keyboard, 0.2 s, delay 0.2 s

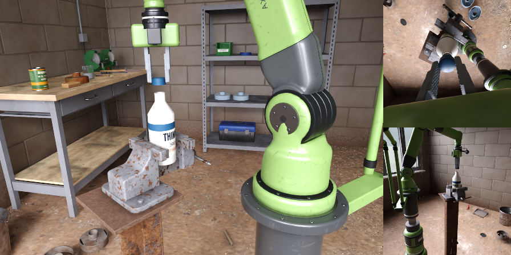R -86 101 710, 0 100 -1, 100 0 1, 33. Camera 1193, -1 30 95, 100 3 0

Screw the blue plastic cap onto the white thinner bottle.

> f4 x33
